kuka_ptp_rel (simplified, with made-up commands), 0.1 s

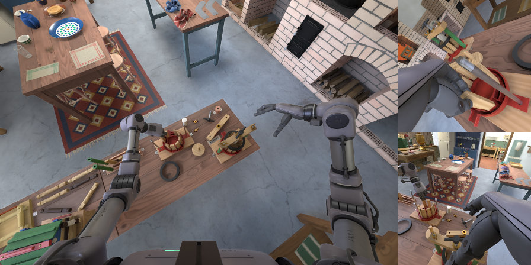R joints 16 47 116 84 -86 9, 461 -291 459, -26 42 -87, 86 52 0, 96, tips 15 -12 123, 26 105 124, 5 106 125, -16 106 122, -40 102 103. L joints 24 11 66 49 -89 -104, 516 253 158, 17 -4 -98, 11 99 -2, 6, tips 15 -37 124, 21 -58 125, 5 -57 125, -12 -43 56, -28 -40 51. Torso joints 694. Base. Head 0 69. Camera 216 0 981, 36 0 -93, 0 -100 0

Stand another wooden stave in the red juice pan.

L: PTP_REL {A1 -0.04, A2 -0.25, A3 0.02, A4 -0.22, A5 0.09, A6 0.06}
L: GRIP(0.0)
